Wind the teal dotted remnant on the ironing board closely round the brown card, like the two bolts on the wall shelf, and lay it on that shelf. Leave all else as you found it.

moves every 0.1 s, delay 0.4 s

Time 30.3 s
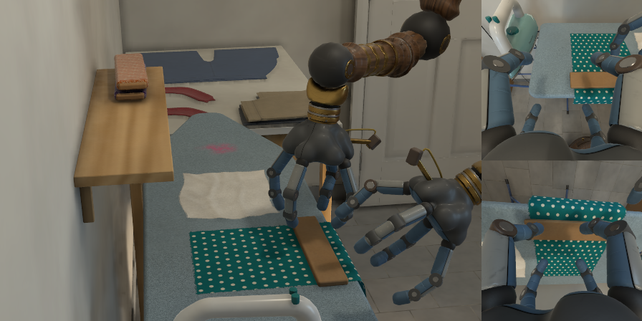C523 R528656562483598488449480416100t500440679i560500678m500560679r440500679e610597651 L552655518418556490452442566151t500585679i585500679m500415679r415500679e711590531

R490491534492493514500 L498525534e488504522
R490491534492493514500 L495528527e484505517
R491490533493494514500 L490526518
R491491531494494513500 L485521508
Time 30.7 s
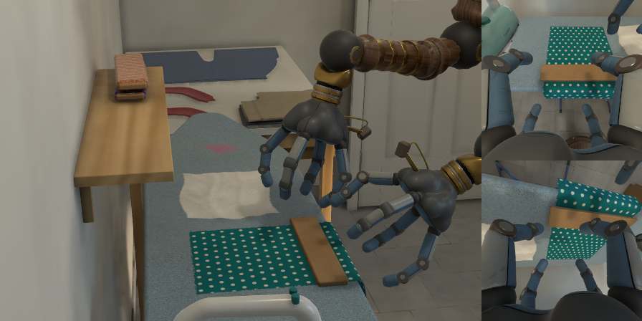C523 R523651576466590473465462415100t500440679i560500678m500560679r440500679e635602653 L553662539418556489452441565151t500585679i585500679m500415679r415500679e709591547

R493493526494495511500 L480514501
R494494520495497508500 L479509498
R497496512498498505500 L482503497
R500498505 L487498498
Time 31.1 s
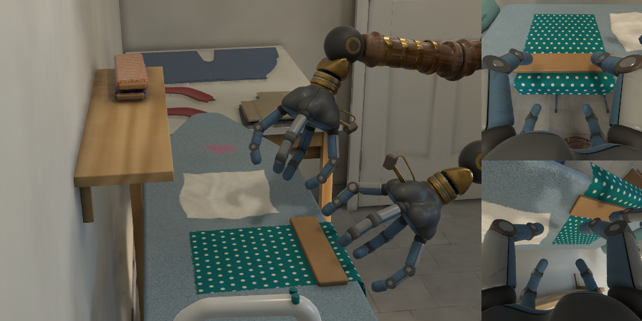C523 R519646590452578459484447417100t500440679i560500678m500560679r440500679e652602649 L549674549418556489452441565151t500585679i585500679m500415679r415500679e701594554

R501499500500500501500 L496494500
L506490501
L514488502
L516486502
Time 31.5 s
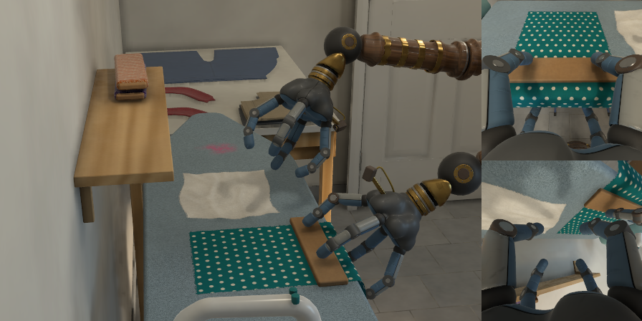C523 R516644597447570452494441419100t500440679i560500678m500560679r440500679e656602648 L540677549418556490452441565151t500585679i585500679m500415679r415500679e693597552

L515484502
L511481501e514494505
L507480501
L503478500
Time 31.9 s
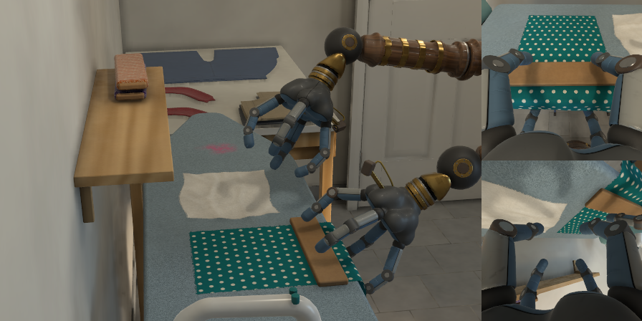C523 R516644597447570453494441419100t500440679i560500678m500560679r440500679e656602648 L543673549418556490452441565151t500585679i585500679m500415679r415500679e699595552

L499478500
L496479499
L492481499
L488482498
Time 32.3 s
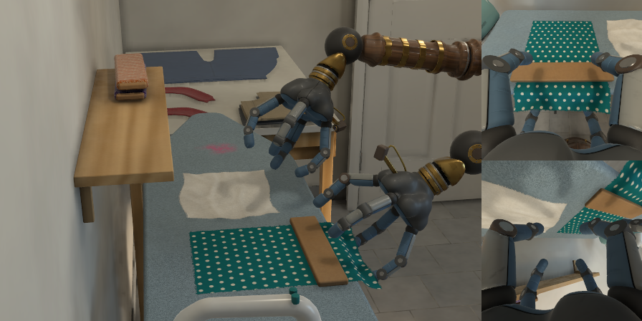C523 R516644597447570453494441419100t500440679i560500678m500560679r440500679e656602648 L547665550418556490452441565151t500585679i585500679m500415679r415500679e704593553

L484486498
L482492498
L480496497
L479498497
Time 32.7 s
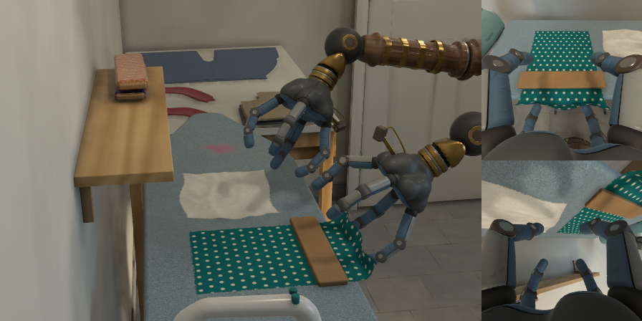C523 R516644597447570453494441419100t500440679i560500678m500560679r440500679e656602648 L544656549418556490452441565151t500585679i585500679m500415679r415500679e703593552

L477499497t500495500i495500500m500506500r506500500
L476500497t500489500i489500500m500511500r511500500
L478495494t500489500i488500500m500512500r512500500
L483487490500501500500t500492500i488500500m500512500r512500500
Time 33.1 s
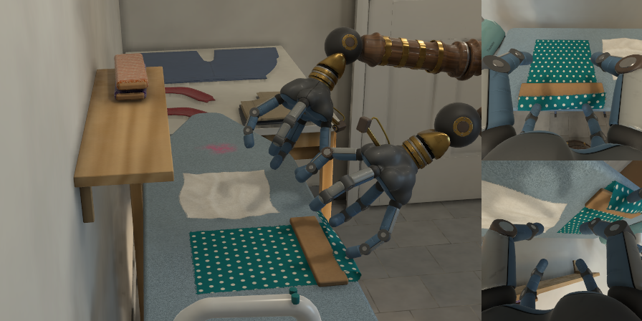C523 R516644597447570453494441419100t500440679i560500678m500560679r440500679e656602648 L535653548418556490452441565151t500585679i585500679m500415679r415500679e695596550

L493486486501505500500t500496500i488500500m500512500r512500500
L506492484501510500500t500496500i488500500m500512500r512500500
L513497482502514501500t500494500i495500500m500505500r505500500
L515499482502515502500t500490500i495500500m500505500r505500500
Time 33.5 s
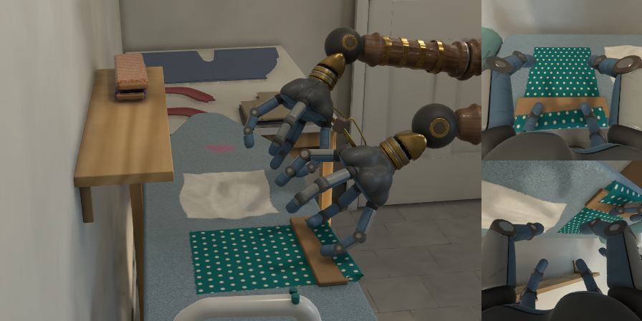C523 R516644597447570453494441419100t500440679i560500678m500560679r440500679e656602648 L525652546418556490452441565130t500575679i574500679m500425679r425500679e686599548

L514499484502514502500t500499500
L509499490501509501500t500495499i488500498m500512498r512500498
Lt500496500i498500500m500503500r502500500
Re498501506 Lt500494499i495500499m500505499r505500499
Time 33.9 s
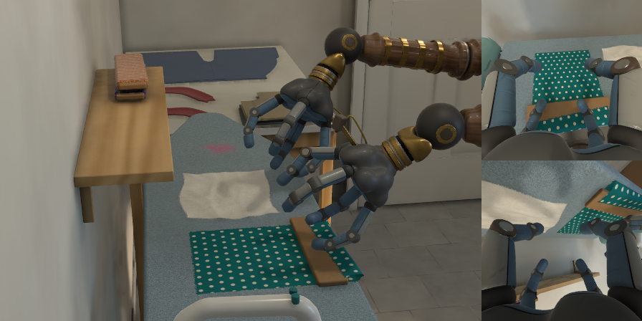C523 R516644597447570453494441420100t500440679i560500678m500560679r440500679e656602648 L527649539417556504463440571113t500569679i564500679m500436679r436500679e690599539

Lt500489498i489500498m500511498r511500498
Re498501507 Lt500498500i503500501m500497501r497500501
R505500498499499501500 L506500496501505501500t500501501i505500501
R511502492498496503500 L512502488502511501500e504497475
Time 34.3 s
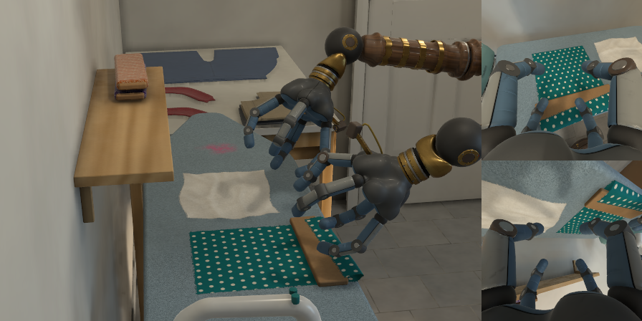C523 R516644597447570453494441419100t500440679i560500678m500560679r440500679e656602649 L530649536417555514472438574099t500562679i557500678m500443678r443500678e691598534

R518505486497494505500e516498502 L516502483502516501500
R525507479495491508500e522497502 L517501481502518501500r499500500
R531509474494488509500e526496500 L517501481502518502500i501500500
R532510474494488510500 L516500482503518502500
